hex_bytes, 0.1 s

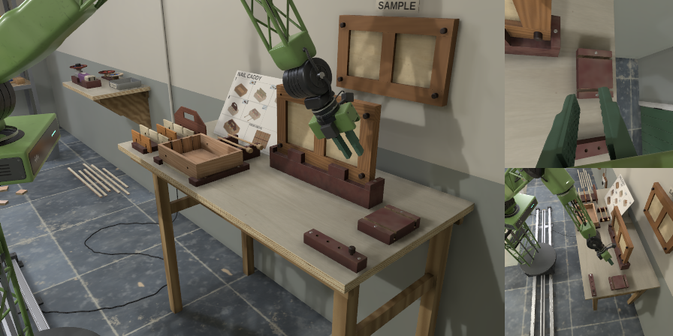R 252 409 1028, 54 84 5, 71 -42 -56, 24. Base. Camera 609, -1 39 92, 100 3 0

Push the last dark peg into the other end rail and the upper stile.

74D81585582C7377A8C3F800800800
